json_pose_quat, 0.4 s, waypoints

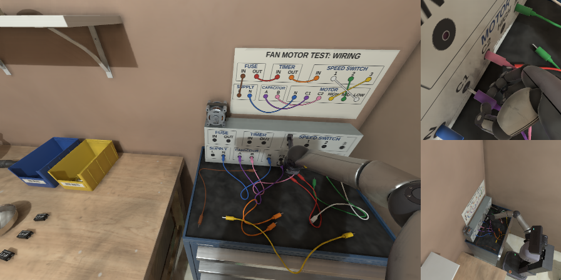R 657 -257 997, 55 42 -72, 4 -87 -49, 2, tips 14 28 90, 17 48 92, 5 38 52, -8 36 47. Base. Head 6 38. Camera 137 7 1529, 78 8 -61, 10 -100 0
{"arm": {"position": [0.657, -0.257, 0.997], "rotation": [0.245, -0.926, 0.054, -0.280], "gripper": 0.002, "thumb": [0.014, 0.028, 0.090], "index": [0.017, 0.048, 0.092], "middle": [0.005, 0.038, 0.052], "ring": [-0.008, 0.036, 0.047]}, "base": [0.000, 0.000, 0.000], "head": [0.099, 0.661]}

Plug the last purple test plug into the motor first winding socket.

{"arm": {"position": [0.659, -0.257, 0.999], "rotation": [0.245, -0.926, 0.054, -0.281], "gripper": 0.000, "thumb": [0.015, 0.034, 0.088], "index": [0.017, 0.042, 0.089]}, "head": [0.098, 0.661]}
